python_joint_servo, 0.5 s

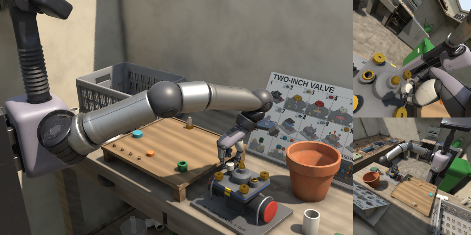R joints 124 33 21 57 149 109 10, 473 -328 136, 1 0 -100, -97 23 -1, 9, tips 12 25 104, 13 55 105, 5 37 58, -9 34 52. Torso joints 773. Base. Camera -179 -1133 768, 47 78 -42, 85 -53 -4
arm.servo_j([2.166, 0.581, 0.366, 0.986, 2.598, 1.900, 0.174])
arm.gripper.move(0.009)
arm.move_thumb(0.012, 0.025, 0.104)
arm.move_index(0.013, 0.055, 0.105)
arm.move_middle(0.005, 0.037, 0.058)
arm.move_ring(-0.009, 0.034, 0.052)
torso.move(0.773)
base.move(0.000, 0.000, 0.000)

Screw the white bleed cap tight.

arm.servo_j([2.237, 0.543, 0.361, 1.156, 2.369, 1.836, -0.170])
arm.gripper.move(0.013)
arm.move_thumb(0.012, 0.022, 0.104)
arm.move_index(0.013, 0.058, 0.105)
arm.move_middle(0.005, 0.037, 0.060)
arm.move_ring(-0.009, 0.034, 0.054)
